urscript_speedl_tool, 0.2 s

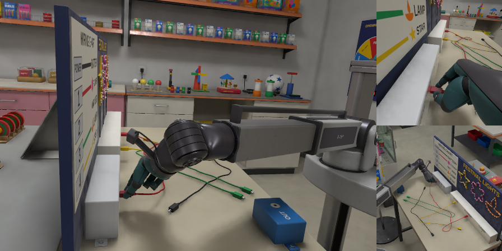R -120 310 607, -55 84 -2, -3 0 100, 0, tips 13 39 119, 16 61 122, 7 32 70, -8 29 64, -17 31 57. Base. Camera 363, 2 23 97, 100 -7 0

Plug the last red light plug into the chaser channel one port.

speedl(in_tool([-0.007, 0.002, -0.006, 0.02, -0.01, -0.07]), a=5)
rq_move(254)
set_thumb([0.005, -0.004, 0.006])
set_index([0.000, 0.000, 0.000])
set_middle([0.000, 0.000, 0.000])
set_ring([0.000, 0.000, 0.000])
set_little([0.000, 0.000, 0.000])
set_base([0.000, 0.000, 0.00])
